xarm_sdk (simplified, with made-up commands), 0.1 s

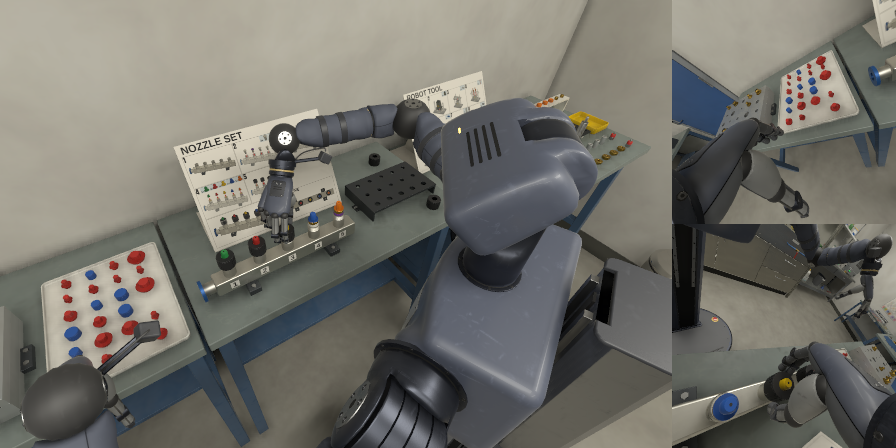R 507 -93 126, 0 0 -100, -41 91 0, 49, tips 15 15 125, 23 79 126, 6 78 126, -10 40 66, -22 39 59. L 471 389 168, 0 0 -100, -100 0 0, 96, tips 15 12 123, 21 -106 124, 4 -106 125, -13 -107 122, -28 -104 102. Base. Camera 56 359 761, 39 -60 -70, -83 -56 1
right.set_servo_cartesian([506.7, -93.2, 125.9, -179.8, -0.1, -155.9])
right.set_gripper_position(431)
right.move_thumb(14.8, 14.7, 124.5)
right.move_index(23.5, 78.7, 125.8)
right.move_middle(6.2, 78.1, 125.8)
right.move_ring(-9.8, 40.3, 65.8)
right.move_little(-21.5, 39.3, 59.1)
left.set_servo_cartesian([470.7, 389.0, 167.9, 180.0, 0.0, -90.0])
left.set_gripper_position(850)
left.move_thumb(15.0, 12.0, 123.1)
left.move_index(21.1, -105.6, 124.2)
left.move_middle(4.0, -106.2, 125.3)
left.move_ring(-12.6, -106.9, 121.5)
left.move_little(-28.2, -104.4, 102.2)
base.move(0.0, 0.0, 0.0)

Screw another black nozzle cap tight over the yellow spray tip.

right.set_servo_cartesian([507.2, -91.7, 125.7, -179.8, -0.1, -128.4])
right.set_gripper_position(436)
right.move_thumb(15.0, 14.3, 124.5)
right.move_index(23.5, 78.9, 125.8)
right.move_middle(6.1, 78.3, 125.8)
right.move_ring(-9.9, 40.4, 65.5)
right.move_little(-21.2, 39.1, 59.6)
left.set_servo_cartesian([470.6, 389.4, 167.7, 180.0, 0.0, -90.0])
